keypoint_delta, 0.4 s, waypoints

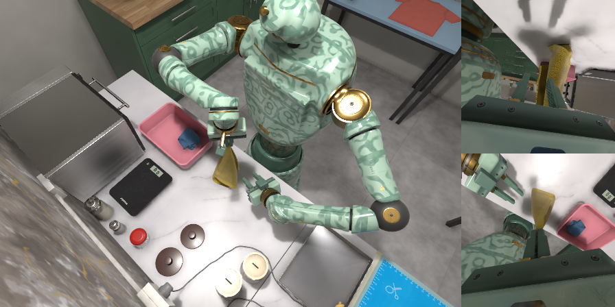R -5 725 452, 6 99 13, -100 7 -6, 2. L 75 907 406, -43 50 75, -87 -1 -49, 35. Base. Camera 1026, 0 87 49, 100 0 0

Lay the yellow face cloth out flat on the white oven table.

R500500500496500500505499500 L461546562504502504505502502 B500500500
